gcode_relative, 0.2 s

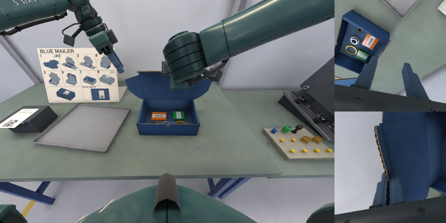R 494 -34 255, 89 -2 -46, -46 0 -89, 2. L 561 186 248, 11 -31 -95, 94 34 0, 45. Base. Head 0 41. Camera 113 0 407, 75 0 -66, 0 -100 0

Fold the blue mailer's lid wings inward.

T1 G91 G1 X-6.4 Y0.6 Z-11.8 A0.0 B-14.9 C0.3 S0.0
